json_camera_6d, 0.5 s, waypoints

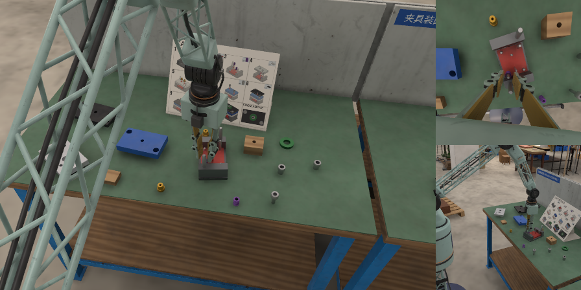R -43 27 1173, -2 69 72, 92 29 -26, 29. Base. Camera 943, 2 -70 -71
{"arm": {"position": [-0.043, 0.027, 1.173], "rotation": [0.390, -0.658, 0.644, 0.921, 0.292, -0.258], "gripper": 0.029}, "base": [0.000, 0.000, 0.000]}

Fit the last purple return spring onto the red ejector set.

{"arm": {"position": [-0.023, -0.001, 1.105], "rotation": [0.390, -0.658, 0.644, 0.921, 0.295, -0.256], "gripper": 0.040}, "base": [0.000, 0.000, 0.000]}
